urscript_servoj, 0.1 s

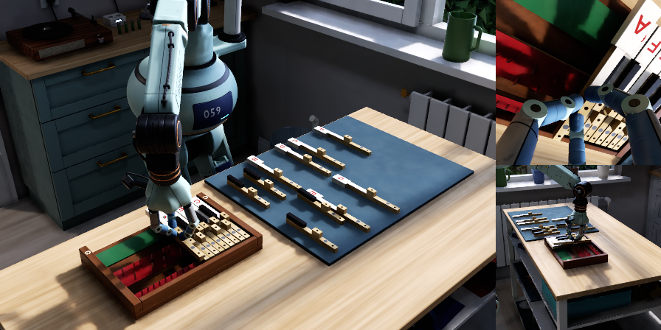R joints 41 66 50 5 67 -132, 479 -426 78, -8 10 -99, 3 100 10, 10, tips 0 -3 144, 16 7 146, -18 7 146. Torso joints 307. Base. Camera 1322 -957 837, -64 56 -52, 66 75 -1
servoj([0.7190, 1.1494, 0.8735, 0.0915, 1.1724, -2.3092])
rq_move(237)
set_thumb([0.000, -0.003, 0.144])
set_index([0.016, 0.007, 0.146])
set_middle([-0.018, 0.007, 0.146])
set_torso([0.307])
set_base([0.000, 0.000, 0.0000])

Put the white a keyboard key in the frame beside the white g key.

servoj([0.7186, 1.1561, 0.8727, 0.0918, 1.1655, -2.3093])
rq_move(255)
set_thumb([0.000, -0.002, 0.144])
set_index([0.007, 0.006, 0.143])
set_middle([-0.009, 0.006, 0.143])
